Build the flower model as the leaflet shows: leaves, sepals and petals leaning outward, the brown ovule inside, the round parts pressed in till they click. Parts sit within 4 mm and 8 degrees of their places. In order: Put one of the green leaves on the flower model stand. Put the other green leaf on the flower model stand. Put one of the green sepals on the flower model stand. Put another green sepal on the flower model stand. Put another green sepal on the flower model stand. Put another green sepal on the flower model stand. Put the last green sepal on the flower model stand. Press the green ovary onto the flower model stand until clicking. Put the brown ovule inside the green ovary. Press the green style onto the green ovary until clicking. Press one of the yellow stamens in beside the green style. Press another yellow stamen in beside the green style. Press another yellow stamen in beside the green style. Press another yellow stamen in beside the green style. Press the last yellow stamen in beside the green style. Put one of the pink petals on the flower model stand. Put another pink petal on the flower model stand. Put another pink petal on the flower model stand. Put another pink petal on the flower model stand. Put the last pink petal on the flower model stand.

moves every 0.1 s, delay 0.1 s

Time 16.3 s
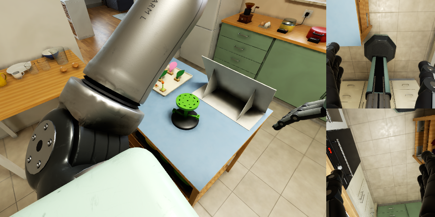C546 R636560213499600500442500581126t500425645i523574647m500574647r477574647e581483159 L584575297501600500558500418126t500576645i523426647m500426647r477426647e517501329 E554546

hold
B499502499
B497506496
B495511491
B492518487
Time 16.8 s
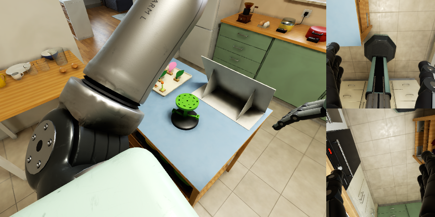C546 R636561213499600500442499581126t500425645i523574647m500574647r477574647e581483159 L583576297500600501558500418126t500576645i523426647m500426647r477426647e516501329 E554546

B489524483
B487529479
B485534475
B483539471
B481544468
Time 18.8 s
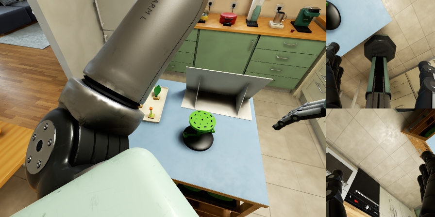C546 R637560213499600500442500581126t500425645i523574647m500574647r477574647e586483159 L584575297501600500558500418126t500576645i523426647m500426647r477426647e519501328 E554546

B476557459
B477553461
B479549464
B481543468
B483539471
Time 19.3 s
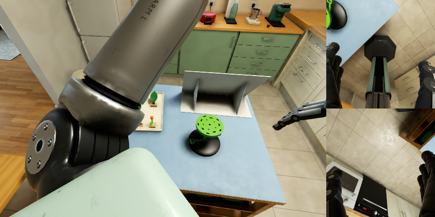C546 R637560213499600500442500581126t500425645i523574647m500574647r477574647e585484159 L584575297501600500558500418126t500576645i523426647m500426647r477426647e519501328 E554546

B485534475
B487529479
B489524483
B492517487
B495512491
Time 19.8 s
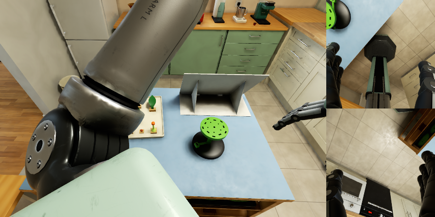C546 R637560213499600500442500581126t500425645i523574647m500574647r477574647e583484159 L584575297501600500558500418126t500576645i523426647m500426647r477426647e518501328 E554546

B498506496
hold
hold
hold
hold
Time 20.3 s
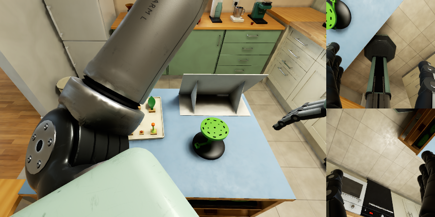C546 R637561213499600500442499581126t500425645i523574647m500574647r477574647e581483159 L584576297501600500558500418126t500576645i523426647m500426647r477426647e517501329 E554546

hold
hold
hold
hold
hold
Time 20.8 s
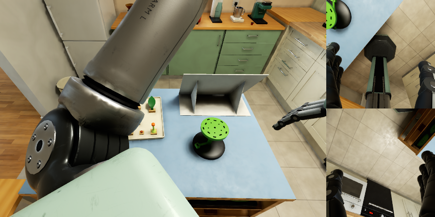C546 R637560213499600500442500581126t500425645i523574647m500574647r477574647e581483159 L584575297501600500558500418126t500576645i523426647m500426647r477426647e517501329 E554546

L497500502500498500500
L490503510500491500500t500496500i500504500m500504500r500504500e490497506
L481507521501481499500t500493500i500508500m500508500r500508500e479492511
L472513532501471499500t500490500i500510500m500510500r500510500e469491516
L466520540501463499500t500489500i500510500m500510500r500510500e462491517
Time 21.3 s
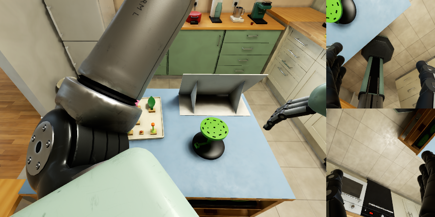C546 R636561213499600500442499581126t500425645i523574647m500574647r477574647e581484159 L579578303501600502573500432120t500570645i523432647m500432647r477432647e512499332 E554546

L463525544502459499500t500491500i500510500m500510500r500510500e462495518
L461527546502457499500t500493500i500510500m500510500r500510500e466506524
L461528546502456500500t500494500i500511500m500511500r500511500e469516529
L462529546502456501500t500494500i500511500m500511500r500511500e472522528
L462529547503456501500t500493500i500511500m500511500r500511500e472524526
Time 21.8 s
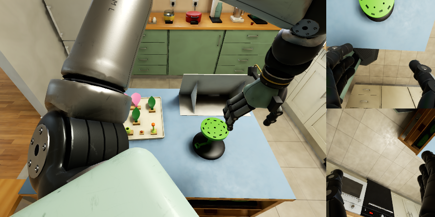C546 R637560213499600500442499581126t500425645i523574647m500574647r477574647e582483159 L560593327500600504600500504092t500558646i523449647m500449647r477449647e492500344 E554546

L462528546503456501500t500492499i500511500m500511500r500511500e472524523
L461529546502456501500t500491499i500510500m500510500r500510500e472524521
L461529546502456502500t500490500i500505500m500505500r500505500
L461529546502456502500t500490500i500503500m500503500r500503500
L462530546502456502500t500490500i500502500m500502500r500502500
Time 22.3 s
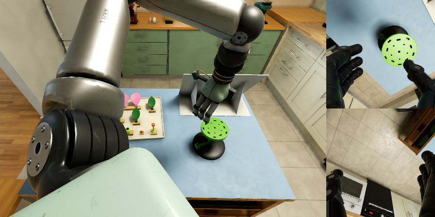C546 R637560213499600500442500581126t500425645i523574647m500574647r477574647e582484159 L540609353494600504564501577068t500547645i523462647m500462647r477462647e476514357 E554546

L463529547502456502500t500498500i500503500m500503500r500503500e477524510
L463529546502457502500t500487499i500509499m500509499r500509499e479524508
L462529545501457502500t500498500i500500499m500500499r500500499e480528508
L462530545501457503500t500498500i500498500m500498500r500498500
L463529545501457502500
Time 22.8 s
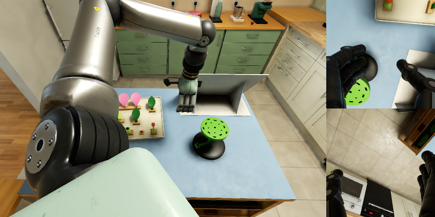C546 R637560213499600500442500581126t500425645i523574647m500574647r477574647e582483159 L519625379489599497485501599053t500537645i523466646m500466646r477466646e461528363 E554546

L463529546500457502500
L462530546500457502500
L463530545500458502500
L463530545500457501500
L463530545500458501500
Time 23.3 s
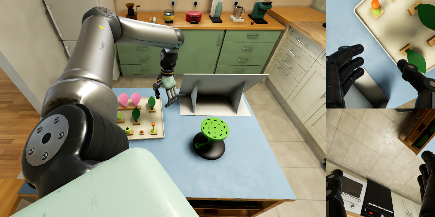C546 R637560213499600500442500581126t500425645i523574647m500574647r477574647e582483158 L499642404492599486417501556056t500538645i523464647m500464647r477464647e457541365 E554546

L467527540500463501500e520531505
L472525535501467501500e525534502
L479520525501475500500
L486514517501483500500
L493507508501492500500
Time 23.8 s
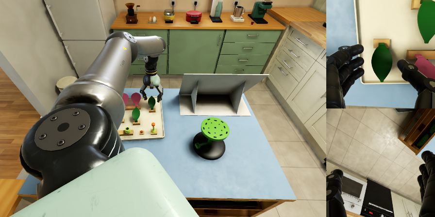C546 R637560213499600500442500581126t500425645i523574647m500574647r477574647e582483158 L484657423500598482400500498056t500538645i523464647m500464647r477464647e468557366 E554546

hold
hold
hold
hold
hold
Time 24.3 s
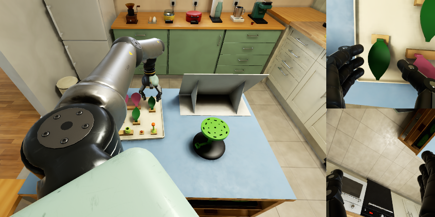C546 R637560213499600500442500581126t500425645i523574647m500574647r477574647e582483158 L483658425501598483400500494056t500538645i523464647m500464647r477464647e471561366 E554546

L500498497
hold
L499497496
L499498497
hold
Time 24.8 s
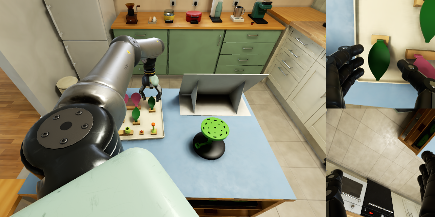C546 R637560213499600500442500581126t500425645i523574647m500574647r477574647e582483158 L483658424501598483400500494056t500538645i523464647m500464647r477464647e470560366 E554546

hold
L501505500500499500500
L502511501
L501513499
L500512498
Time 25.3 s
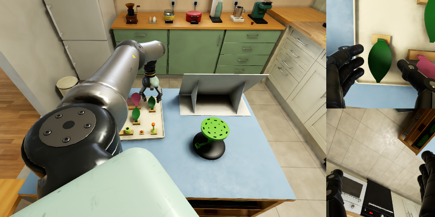C546 R637560213499600500442500581126t500425645i523574647m500574647r477574647e582483158 L484661425501598482400500493056t500538645i523464647m500464647r477464647e473563366 E554546

L499508498
L500504498
L500501498
L500500498
hold
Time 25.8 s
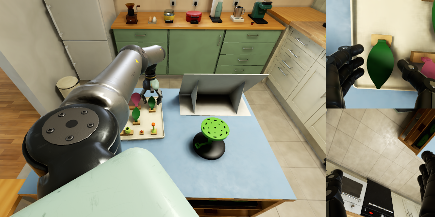C546 R637560213499600500442500581126t500425645i523574647m500574647r477574647e582483158 L484665425501598482400500493056t500538645i523464647m500464647r477464647e475567365 E554546

Lt500498500i500502500m500502500r500502500
Lt500495500i500505500m500505500r500505500
Lt500495500
Lt500495500i500505500m500505500r500505500
Lt500499500i500501500m500501500r500501500
Lt500495499i500502500m500502500r500502500
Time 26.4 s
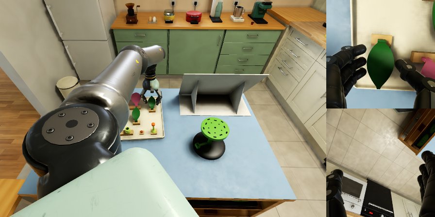C546 R637560213499600500442500581126t500425645i523574647m500574647r477574647e582483158 L484665425501598483400500493046t500533645i523469647m500469647r477469647e475567365 E554546

Lt500498500
Lt500498500
Lt500496499i500503499m500503499r500503499
Lt500495498
Lt500494499i500503500m500504500r500503500
L500494498i500502500m500505499r500502500
L500489498
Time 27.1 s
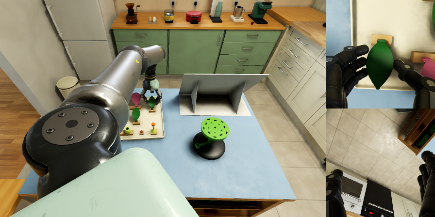C546 R637560213499600500442500581126t500425645i523574647m500574647r477574647e582483158 L484665425501598483400500493043t500529644i523472646m500469647r477473646e475567365 E554546

L499485498i500502500m500507499r500502500
L499483498i500501500m500505499r500501500
L500487497t500497499
Lt500498500i500499500r500499500
Lt500499500m500504500
